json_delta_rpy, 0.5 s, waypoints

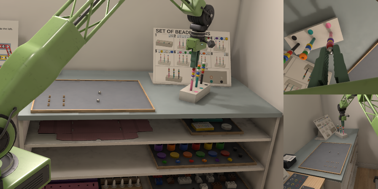R 952 -325 154, 0 0 -100, -98 19 0, 12. Base. Camera -543 -702 579, 86 36 -35, 41 -91 8

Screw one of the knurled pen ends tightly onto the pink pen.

{"arm": {"position": {"x": 1.2, "y": -1.3, "z": -0.1}, "rotation": {"roll": 0.2, "pitch": -0.2, "yaw": -47.4}, "grip": 0.09}, "base": {"forward": 0.0, "left": -0.1, "turn_left": 0.0}}
